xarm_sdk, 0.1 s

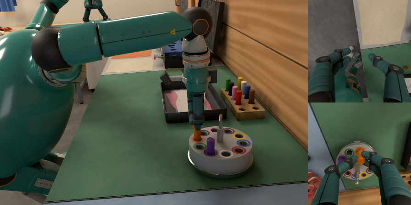R 259 -661 105, 3 2 -100, 63 78 3, 8, tips 0 -13 146, 12 12 146, -12 12 147. L 426 245 232, 1 0 -100, 71 -71 0, 42, tips 0 30 146, 12 -29 147, -12 -29 146. Base. Camera -164 -1115 433, 51 76 -40, 81 -58 -7
right.set_servo_cartesian([258.8, -661.1, 104.9, 178.3, 0.5, 141.3])
right.set_gripper_position(51)
right.move_thumb(0.0, -12.6, 145.5)
right.move_index(11.5, 12.0, 146.4)
right.move_middle(-11.5, 12.2, 147.0)
left.set_servo_cartesian([426.1, 244.6, 232.4, 179.8, -0.5, 45.1])
left.set_gripper_position(282)
left.move_thumb(0.0, 30.0, 145.5)
left.move_index(11.5, -29.0, 146.7)
left.move_middle(-11.5, -29.0, 146.5)
base.move(0.0, 0.0, 0.0)

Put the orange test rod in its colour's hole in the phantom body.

right.set_servo_cartesian([258.8, -661.1, 101.9, 178.3, 0.5, 141.2])
right.set_gripper_position(0)
right.move_thumb(0.0, -3.2, 142.3)
right.move_index(11.5, 5.0, 143.6)
right.move_middle(-11.5, 4.3, 143.8)
left.set_gripper_position(283)
left.move_thumb(0.0, 30.2, 145.5)
left.move_index(11.5, -29.3, 146.7)
base.move(0.0, 0.1, 0.0)
